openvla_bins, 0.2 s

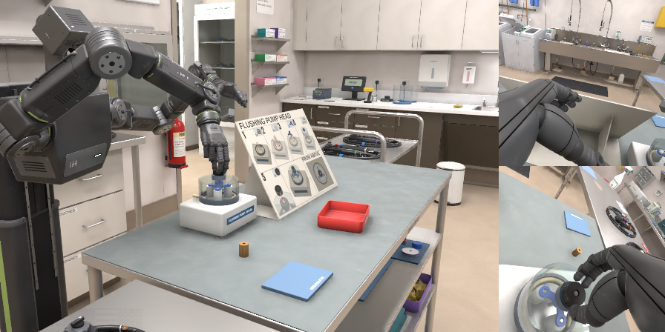R -80 4 1198, -1 97 23, 36 22 -91, 28, tips 6 20 103, 21 60 105, 5 59 104, -8 36 47, -18 35 43. L -68 -205 1462, 6 78 -62, -99 12 6, 81, tips 13 10 103, 18 -89 104, 3 -89 105, -11 -90 102, -24 -88 86. Base. Camera 1345, 1 -97 -24

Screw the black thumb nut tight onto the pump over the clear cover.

129 117 119 131 128 122 111 130 124 128 128 130 128 128 132 128 128 127 130 128 127 130 128 128 128 128 128 128 255 128 128 128 128 128 128 128 128 128 128 128 128 128 128 128 128 128 128
